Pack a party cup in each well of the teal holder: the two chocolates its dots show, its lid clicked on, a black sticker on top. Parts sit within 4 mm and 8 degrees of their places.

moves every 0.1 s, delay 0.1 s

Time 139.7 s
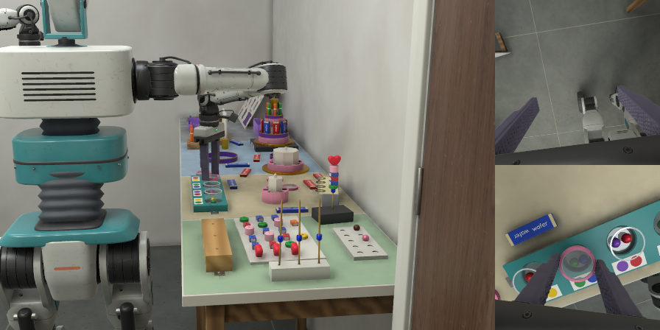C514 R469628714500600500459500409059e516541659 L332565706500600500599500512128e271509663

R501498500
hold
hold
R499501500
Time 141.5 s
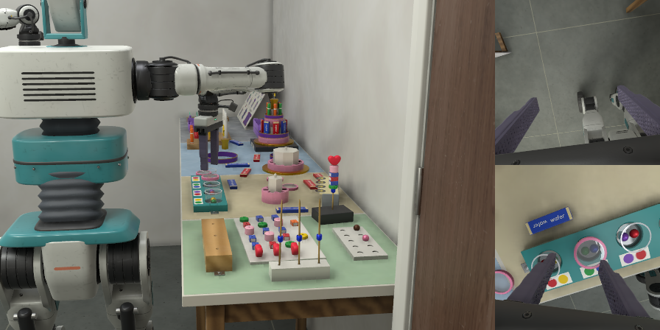C514 R467620725500600500469500405070e513540666 L332565706500600500599500512128e271509663

R490498553500485500500e475498540
R490500553501485500500e471498539
R490501554501484500500e468499537
R491504553501484500500
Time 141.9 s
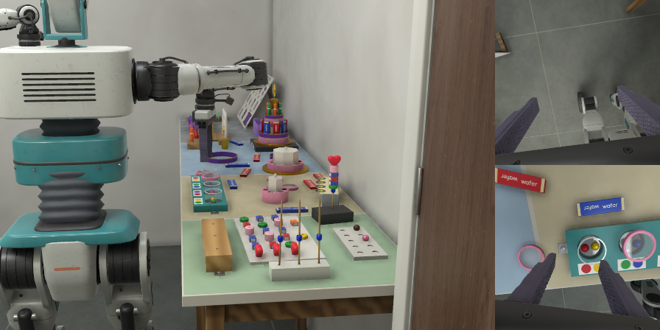C514 R463619745500600499489499401076e504540680 L332565706500600500599500512128e271510663

R491511550501485500500
R492519544501487500500
R495524530501492500500
R498524515502496499500
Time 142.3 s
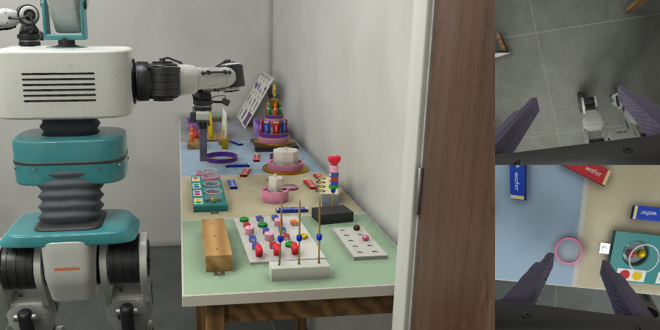C514 R459625765499600498510499400076e486543695 L332565706500600500599500512128e271510663

R501516505
R501506501
hold
R500500500500500500500
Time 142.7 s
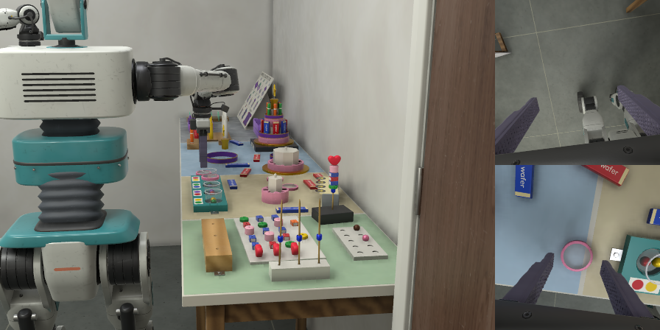C514 R459630767500600500512500401076e482547697 L332565706500600500599500512128e271510663

hold
hold
R501510501
R501519502
R501519501
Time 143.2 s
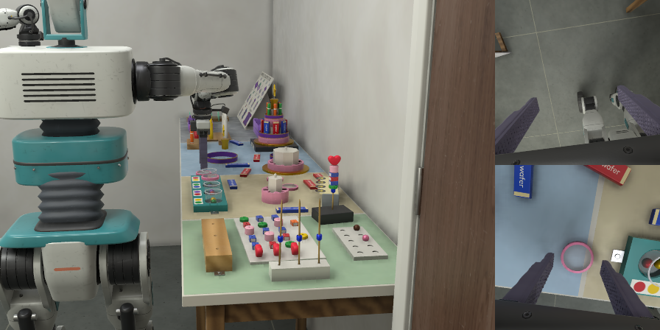C514 R459633767500600500512500401076e481547697 L332565706500600500599500512128e271510663

R500513500
R500508500
R500506500
R500504500
